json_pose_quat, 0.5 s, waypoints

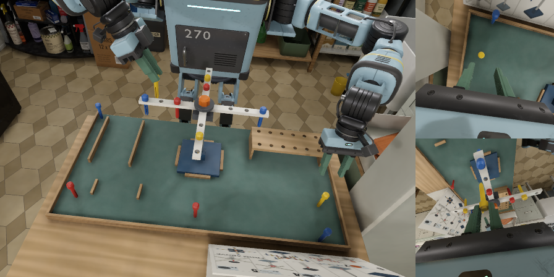R 480 -121 1195, 4 49 -87, -100 6 -1, 17. L 580 378 1004, 26 0 -97, -1 -100 0, 42. Base. Camera 1061 30 1630, -66 -1 -75, -8 99 7
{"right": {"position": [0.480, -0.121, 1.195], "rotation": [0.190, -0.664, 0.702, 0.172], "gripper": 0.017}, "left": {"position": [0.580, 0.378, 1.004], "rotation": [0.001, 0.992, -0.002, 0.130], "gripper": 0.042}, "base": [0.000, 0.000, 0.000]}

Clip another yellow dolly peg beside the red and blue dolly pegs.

{"right": {"position": [0.467, -0.115, 1.182], "rotation": [0.186, -0.678, 0.687, 0.183], "gripper": 0.009}, "left": {"position": [0.594, 0.388, 0.967], "rotation": [0.000, 0.991, -0.003, 0.132]}}
